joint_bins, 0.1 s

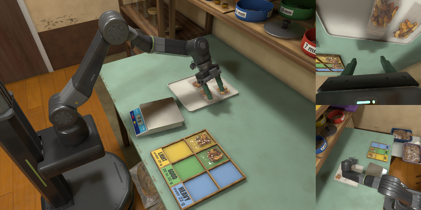R joints 5 48 62 -37 61 85, 711 -229 86, 16 -54 -82, 96 27 0, 72. Torso joints 302. Base. Camera 161 -865 781, 28 68 -68, 90 -42 -5

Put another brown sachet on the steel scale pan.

122 133 118 129 144 143 167 128 128 128 128
